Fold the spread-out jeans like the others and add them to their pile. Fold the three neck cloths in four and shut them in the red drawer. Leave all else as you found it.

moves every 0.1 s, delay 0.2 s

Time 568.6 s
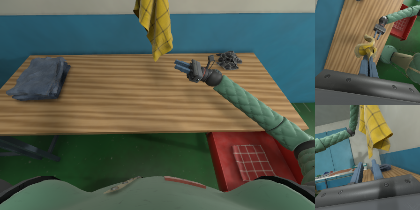C555 R519601379408462505506500600025e651637281 L488515393525597503514500401002e366495333 E500554

R484498497501499512500e448543493 L498493498500513500500
R484498497500499512500e445540492 L499492499500513499500
R485498498500499511500e443537492 L499493499500512500500
R485498498501499511500e441534492 L499492499500512500500
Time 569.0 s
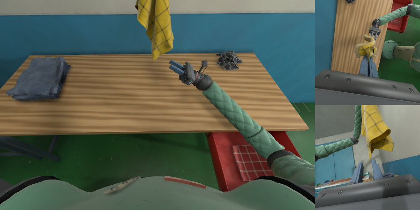C555 R513600379416445504504500600025e632655276 L488512392525597499495500400002e368496335 E500554

R488498498501499510500e451526494 L500494498500510500500
R491498498500500507500e463517497 L500495498500508500500
R496498498e479508500
R499498499500500501500e491502503 L501497498
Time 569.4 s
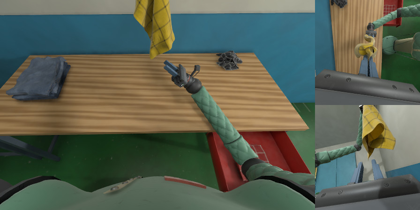C555 R507600378426433502503500600025e610669272 L488509393525597494478500402002e370497337 E500554

Re496500504
hold
L500498498
hold
